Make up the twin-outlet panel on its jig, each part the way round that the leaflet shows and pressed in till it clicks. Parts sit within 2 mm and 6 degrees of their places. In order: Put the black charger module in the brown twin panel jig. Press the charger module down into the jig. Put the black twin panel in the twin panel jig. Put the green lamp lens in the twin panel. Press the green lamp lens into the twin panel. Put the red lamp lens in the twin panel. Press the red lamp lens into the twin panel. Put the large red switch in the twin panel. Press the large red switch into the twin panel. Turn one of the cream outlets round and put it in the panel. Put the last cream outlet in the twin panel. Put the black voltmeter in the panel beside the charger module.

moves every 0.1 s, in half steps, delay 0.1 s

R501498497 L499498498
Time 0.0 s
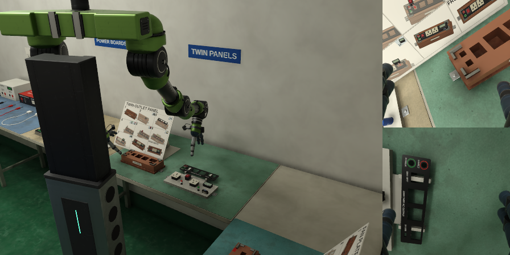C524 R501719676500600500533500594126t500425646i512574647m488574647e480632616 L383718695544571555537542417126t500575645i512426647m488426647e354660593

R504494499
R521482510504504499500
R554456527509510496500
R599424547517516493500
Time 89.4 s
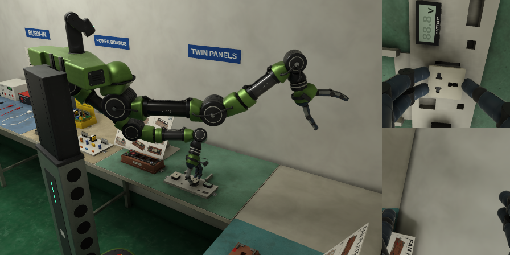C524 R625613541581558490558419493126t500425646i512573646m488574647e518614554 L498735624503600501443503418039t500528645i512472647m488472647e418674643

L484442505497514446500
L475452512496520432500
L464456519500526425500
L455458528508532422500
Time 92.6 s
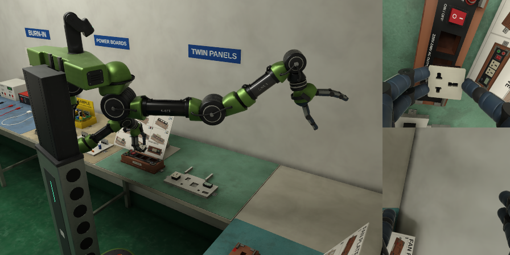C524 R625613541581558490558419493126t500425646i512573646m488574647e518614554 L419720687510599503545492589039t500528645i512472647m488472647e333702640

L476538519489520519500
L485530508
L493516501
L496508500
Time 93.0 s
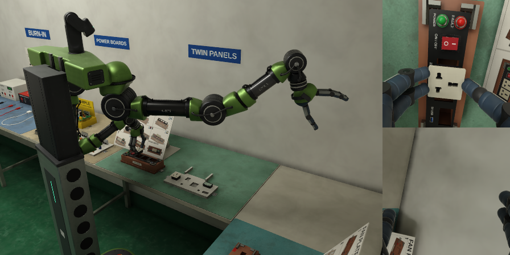C524 R625613541581558490558419493126t500425646i512573646m488574647e518614554 L415726690498600497556504583039t500528645i512472647m488472647e336702639

hold
hold
hold
hold
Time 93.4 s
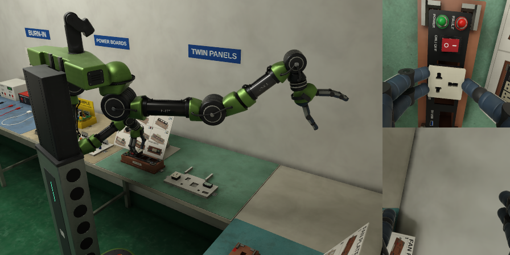C524 R625613541581558490558419493126t500425646i512573646m488574647e518614554 L415727690498600497556504583039t500528645i512472647m488472647e335702639

hold
L498500499
L500504500
L500508500
L499510502
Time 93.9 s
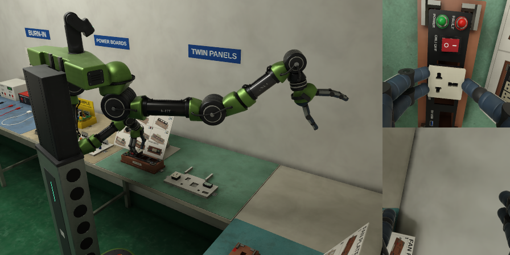C524 R625613541581558490558419493126t500425646i512573646m488574647e518614554 L415727690498600497556504583039t500528645i512472647m488472647e335702639

L497512501
L496514500498500499500
L496514500
L497514501
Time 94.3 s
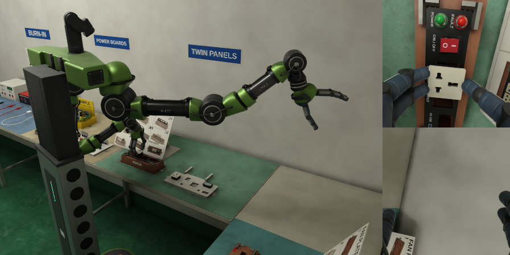C524 R625613541581558490558419493126t500425646i512573646m488574647e518614554 L415730690498600497556504583039t500528645i512472647m488472647e334702639

L498514499500500500500
L498514499
L498514499
L497512501
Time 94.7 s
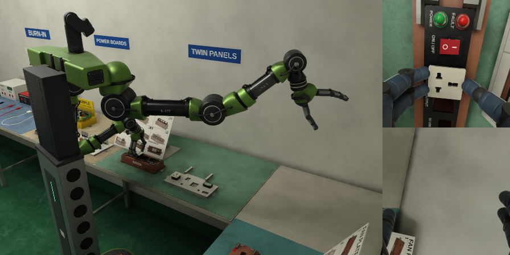C524 R625613541581558490558419493126t500425646i512573646m488574647e518614554 L415732690498600496556504583039t500528645i512472647m488472647e334702638

L497508501
hold
hold
hold
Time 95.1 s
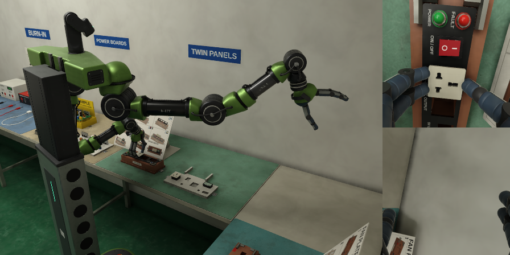C524 R625613541581558490558419493126t500425646i512573646m488574647e518614554 L415734690498600496556504583039t500528645i512472647m488472647e333702638

hold
Lt500487497m500514496
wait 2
L499500502t500491498i500508498m500508498
Lt500498500i500502500m500502500
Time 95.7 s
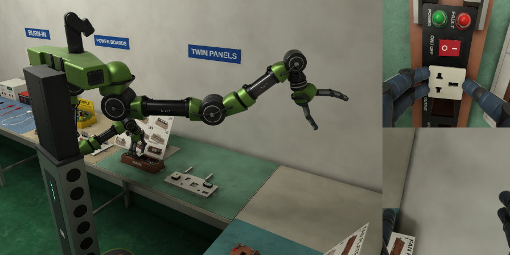C524 R625613541581558490558419493126t500425646i512573646m488574647e518614554 L415734690498600496556504583039t500528645i512472647m488472646e333702638

Lt500501500i500499500m500499500
Lt500502500i500497500m500497500
Lt500502500i500497500m500497500
hold
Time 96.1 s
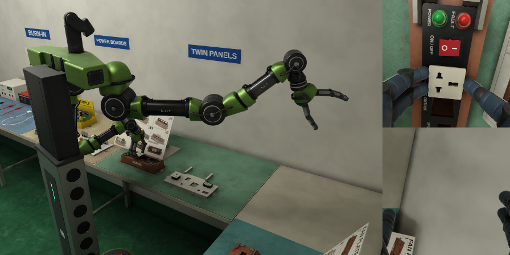C524 R625613541581558490558419493126t500425646i512573646m488574647e518614554 L415734690498600496556504583043t500530646i512470647m488470647e334702638

Lm500499500
hold
L496496498
L496484498t500501500
L499474502504500497500
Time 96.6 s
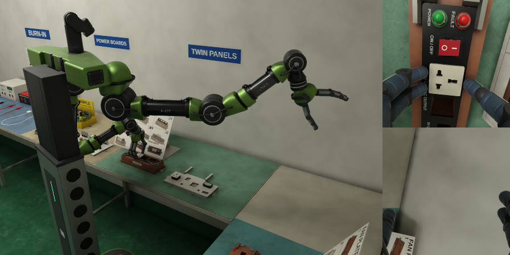C524 R625613541581558490558419493126t500425646i512573646m488574647e518614554 L415733690498600496556504583045t500531646i512469647m488469647e334702638

L507474513514500492500
L511482522525500484500t500501500
L514488528534500480500
L514494528531500481500
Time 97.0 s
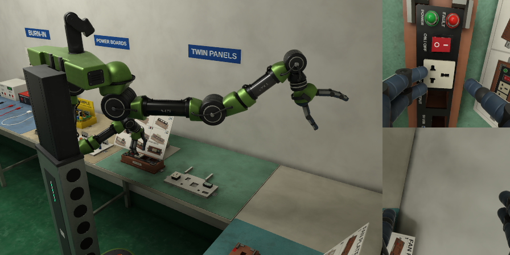C524 R625613541581558490558419493126t500425646i512573646m488574647e518614554 L418730694506600508556490583047t500532646i512469647m488469647e331701637

L510502519521500486500
L504512509511500492500
L499520502
L497522501
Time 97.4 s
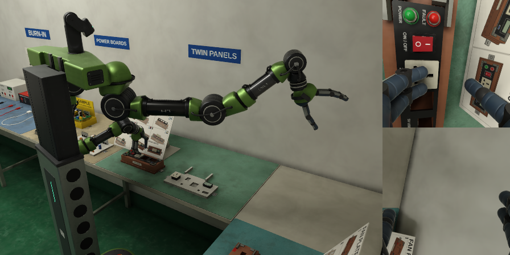C524 R625613541581558490558419493126t500425646i512573646m488574647e518614554 L419731696512598517555479581047t500532646i512469647m488469647e327700636

L496522500
L496524500i500499500
hold
L499516502m500497502
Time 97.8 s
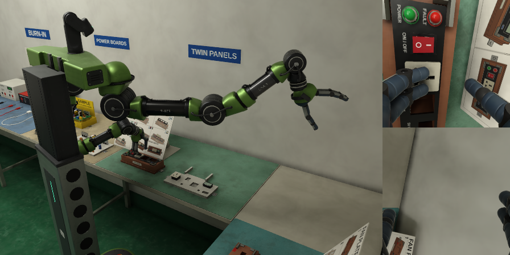C524 R625613540581558490558419492126t500425646i512573646m488574647e518614554 L419732696512598517555479581044t500532646i512471645m488471645e327700636

L498500504i500496502
L498488504m500496503
L499488502i500495502m500496502
Li500498501m500496501
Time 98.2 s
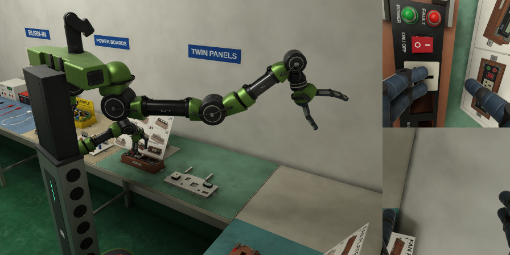C524 R625613541581558490558419493126t500425646i512573646m488574647e518614555 L419731696511598517555480581047t500532646i512468647m488468647e327700636

L496494498i500501500m500500499
Lm500501499
hold
Lt500502500i500499500m500499500
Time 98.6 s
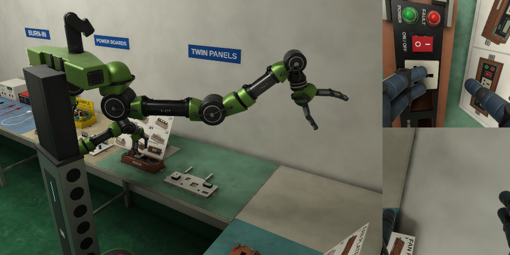C524 R625613541581558490558419493126t500425646i512573646m488574647e518614554 L419730696512598517555479581047t500532646i512468647m488468647e327700636

L501480498t500504500i500497500m500497500
L504454493502500496500
L524436472503500490500
L548436446503502481500
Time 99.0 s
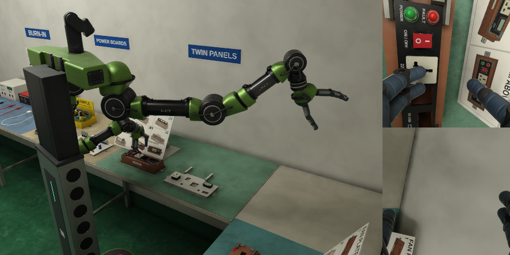C524 R625613541581558490558419493126t500425646i512573646m488574647e518614554 L421725695514597518554477581053t500536646i512466647m488465647e328701637

L571452425501502473500
L582472412498504467500
L588488409493504462500
L589496407489506462500
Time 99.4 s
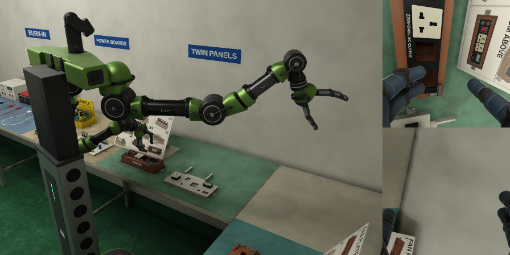C524 R625613541581558490558419493126t500425646i512573646m488574647e518614554 L432718683528594518551469580054t500536646i512465647m488465647e328701642

L589500407486504472500
L591500408483504486500
L593500409481504506500
L593498412480504523500
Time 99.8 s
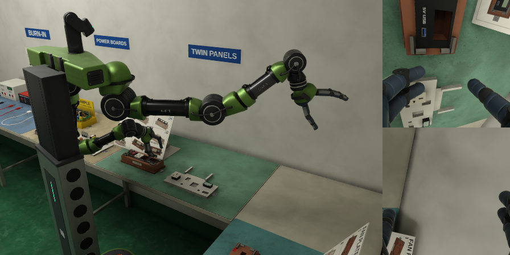C524 R625613541581558490558419493126t500425646i512573646m488574647e518614554 L450718664541591508549471582054t500536646i512465647m488465647e338703647

L590500415483502536500
L583504418484502542500
L579516422488500543500
L574532427492500544500
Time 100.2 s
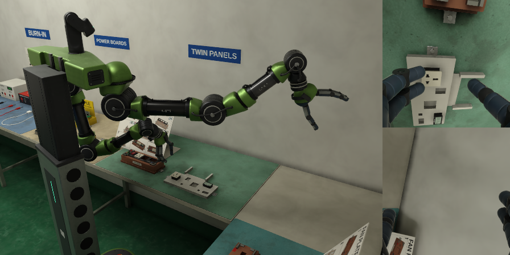C524 R625613541581558490558419493126t500425646i512573646m488574647e518614554 L465720649519598500554490583054t500536646i512465647m488465647e366702645

L559548441495500538500
L537558461498502529500
L518556480498502517500
L504546493
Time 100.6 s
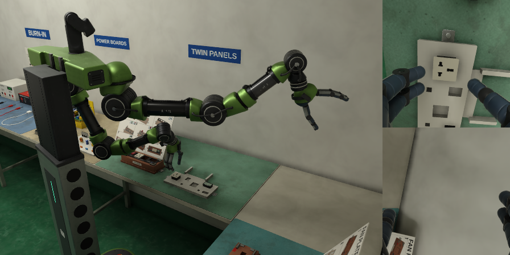C524 R626613541581558490558419493126t500425646i512573646m488574647e518614554 L473729641499600499556502583054t500536646i512465647m488465647e381698641

L498528499
L497514501
hold
hold
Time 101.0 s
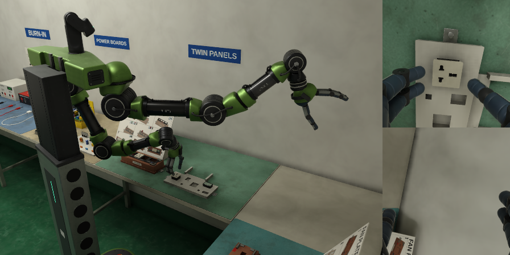C524 R625613541581558490558419493126t500425646i512573646m488574647e518614554 L473733641498600498556503583054t500536646i512465647m488465647e381698642

hold
hold
L497518501
L497536501
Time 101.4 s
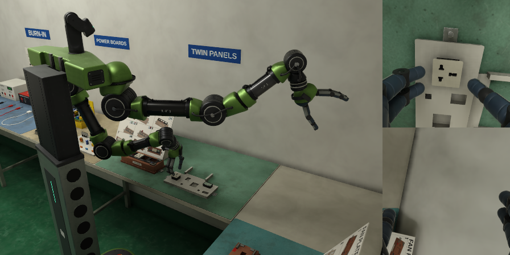C524 R625613541581558490558419493126t500425646i512573646m488574647e518614554 L473733641499600498556502583054t500536646i512465647m488465647e381698642

L497540501
L497530501
hold
hold
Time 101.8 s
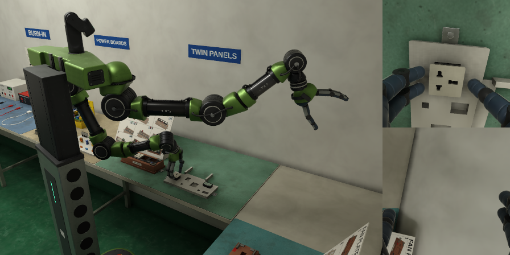C524 R625613541581558490558419493126t500425646i512573646m488574647e518614554 L473739641498600498556502583054t500536646i512465647m488465647e380699642

hold
hold
Lt500492500i500509500m500508500
Lt500488500i500512500m500512500
Lt500488500i500511500m500512500
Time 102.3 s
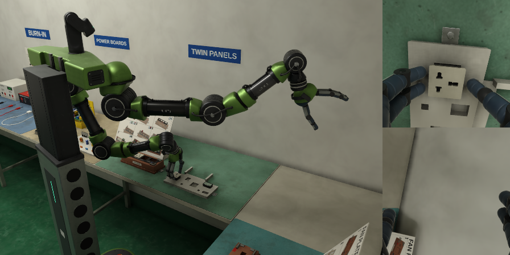C524 R625613541581558490558419493126t500425646i512573646m488574647e518614554 L473740641499600498556502583047t500533646i512469647m488468647e380699642

Lt500496499i500503499m500503499
L498500499t500492497i500506498m500505498
Lt500486495i500510496m500509497
L498492499i500511497
L497478501t500486496i500513497m500512497
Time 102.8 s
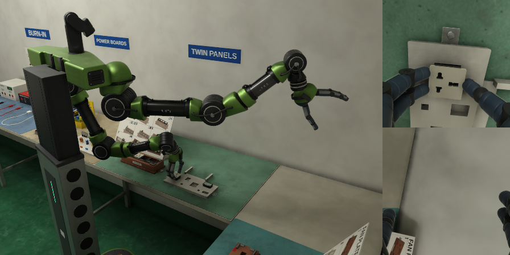C524 R625613541581558490558419493126t500425646i512573646m488574647e518614554 L473740641499600498556502583039t500528645i512472647m488472646e380699642

L496456500501500498500
L495430502500500496500
L484416509500500487500
L466412525501500473500
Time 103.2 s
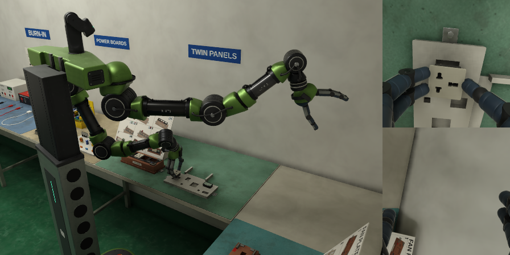C524 R625613541581558490558419493126t500425646i512573646m488574647e518614554 L473732641500600498556501583039t500528645i512472647m488472646e380699642

L446426541504500463500
L431446551505500457500
L423466558508500456500
L417482564510498457500
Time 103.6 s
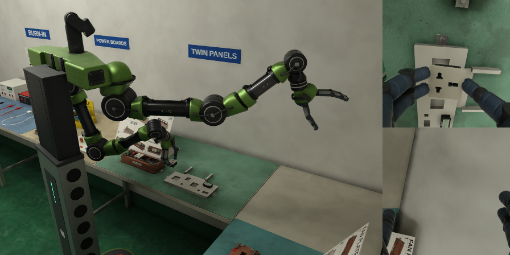C524 R625613541581558490558419493126t500425646i512573646m488574647e518614554 L465720648521598500555488583039t500528645i512472647m488472646e362703645

L413492569510498465500
L405496574511498479500
L406498576510498499500
L411498575506500519500
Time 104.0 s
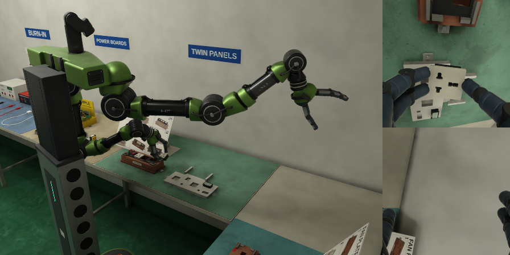C524 R625613541581558490558419493126t500425646i512573646m488574647e518614554 L451718660539592505550474582039t500528645i512472647m488472646e338703647

L419498570500500534500
L426500565495500543500
L429504564490500543500
L428512566488500543500
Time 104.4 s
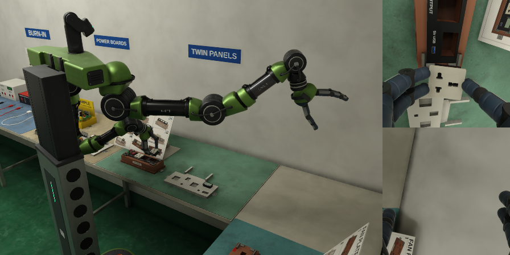C524 R625613541581558490558419493126t500425646i512573646m488574647e518614554 L437718673521598505554484582039t500528645i512472647m488472646e339703645

L432522558487500536500
L446534546489500528500
L463538530493500517500
L481536515497500510500
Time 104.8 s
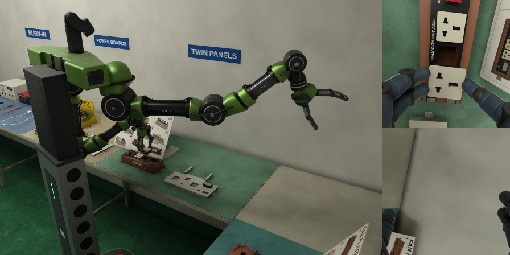C524 R625613541581558490558419493126t500425646i512573646m488574647e518614554 L427723682501600498556501583039t500528645i512472647m488472646e341703644

L491526504
L497514501
L497506501
hold
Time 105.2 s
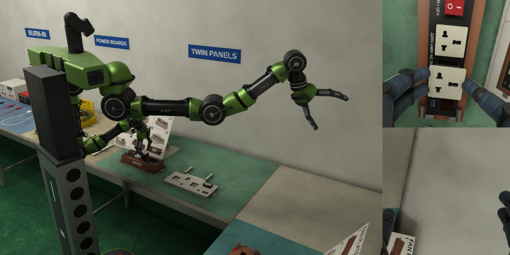C524 R625613541581558490558419493126t500425646i512573646m488574647e518614554 L425727683498600497556504583039t500528645i512472647m488472646e341703644

hold
hold
L498500499
L498504499500496500500
L499508502
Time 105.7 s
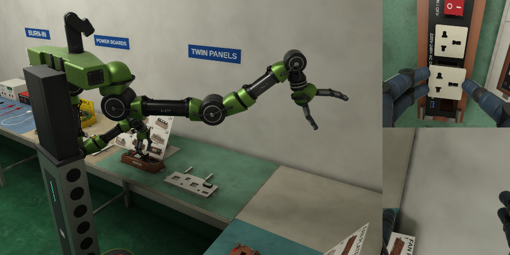C524 R625613541581558490558419493126t500425646i512573646m488574647e518614554 L425727683498600497556504583039t500528645i512472647m488472646e341703644

L499510502
L497512501
L496514500
L496514500
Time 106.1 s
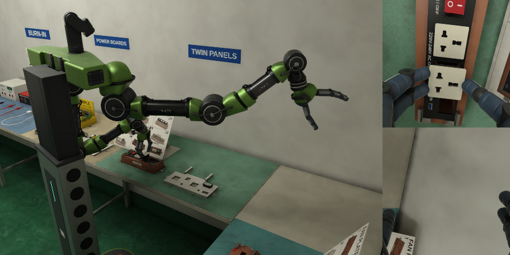C524 R625613541581558490558419493126t500425646i512573646m488574647e518614554 L425730684498600497554504584039t500528645i512472647m488472646e340703644

L497514501
L498514499
L498514499
L498514499
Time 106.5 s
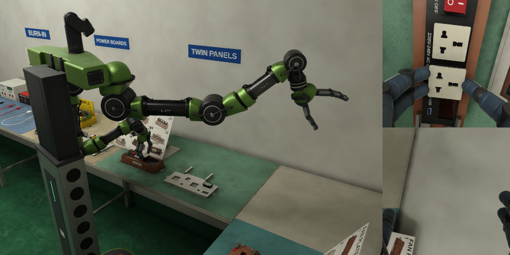C524 R625613541581558490558419493126t500425646i512573646m488574647e518614554 L425732684498600497555504584039t500528645i512472647m488472646e339703643

L496512500
L496508500
hold
hold
